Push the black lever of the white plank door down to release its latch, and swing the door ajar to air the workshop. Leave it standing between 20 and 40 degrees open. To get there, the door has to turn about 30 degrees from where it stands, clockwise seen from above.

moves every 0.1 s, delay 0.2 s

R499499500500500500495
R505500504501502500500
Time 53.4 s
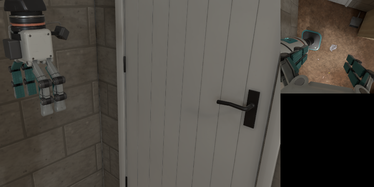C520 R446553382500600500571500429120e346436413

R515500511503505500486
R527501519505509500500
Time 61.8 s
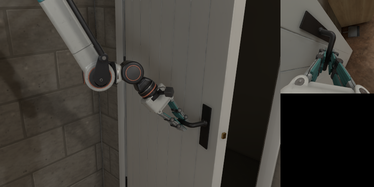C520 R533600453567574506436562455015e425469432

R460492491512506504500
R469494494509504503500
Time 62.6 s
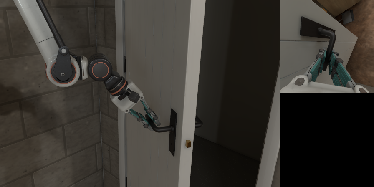C520 R510596447562577514426564480015e413457425

hold
hold
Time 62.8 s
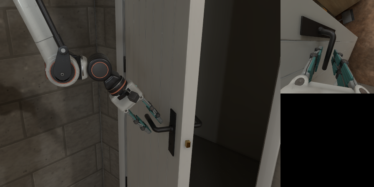C520 R509596448562577515426564480041e412457425

hold
hold
R492490498
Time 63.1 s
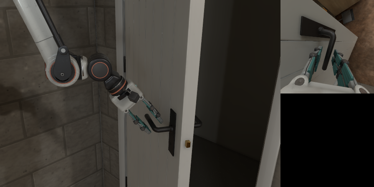C520 R509596448562577515426563479041e412457425

R484481496500500499532
R475471494
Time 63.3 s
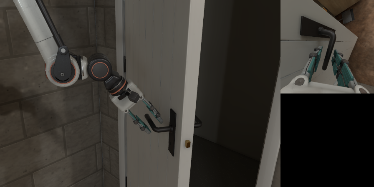C520 R509596448562577515426563479041e412457425

R471464493501500500540
R470463493501500500540
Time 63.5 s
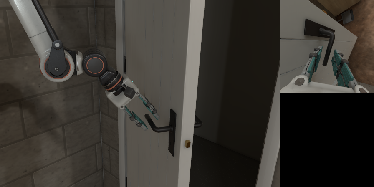C520 R505591446562577515426564479041e408454424

R473467493500500500540
R480475495500500500538
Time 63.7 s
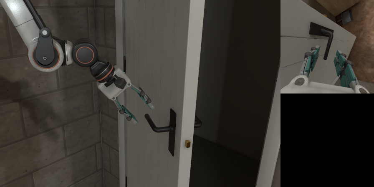C520 R499583445562577516426564480070e398448422

R486483497
R493491498500500499500
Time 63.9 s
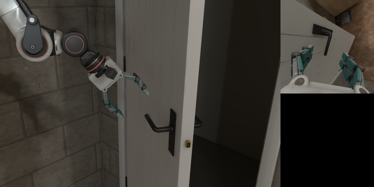C520 R493576443561577516425563480105e388443419

R498496499
hold
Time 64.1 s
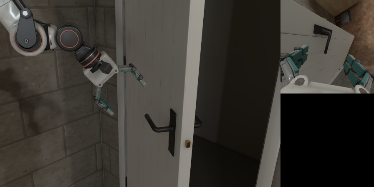C520 R491573443561577516425564480120e382441418

hold
hold
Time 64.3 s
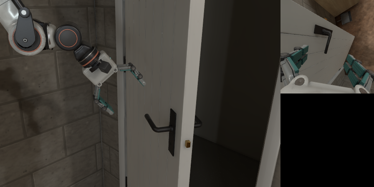C520 R491573443562577516426564480120e381440418

hold
hold
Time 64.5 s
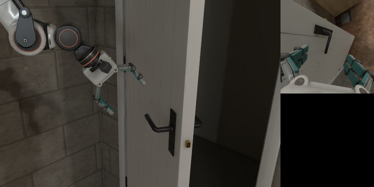C520 R491573443562577516426564480120e381440418

hold
hold
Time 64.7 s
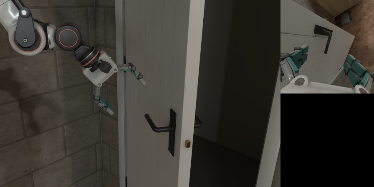C520 R491573443562577516426564480120e381440418

hold
hold
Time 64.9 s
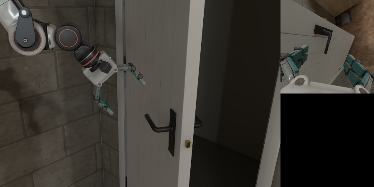C520 R491573443562577516426564480120e381440418

hold
hold
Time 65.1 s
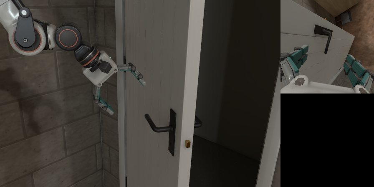C520 R491573443562577516426564480120e381440418

done
